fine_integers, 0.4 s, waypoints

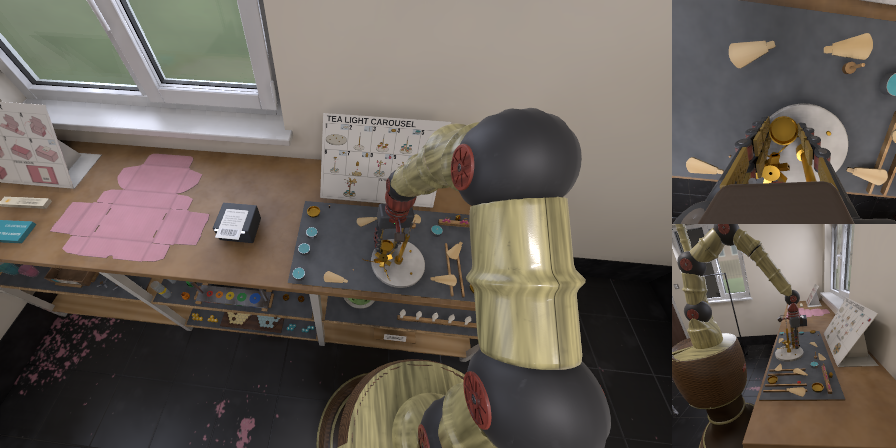R 538 39 55, 0 0 -100, 7 -100 0, 44. Base. Camera 50 194 865, 57 1 -82, 2 -100 0
53846,3942,5518,-31381,-1119,-45,4395,0,0,0

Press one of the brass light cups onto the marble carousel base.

53813,3905,5756,-31379,-1107,-59,3461,4,6,0
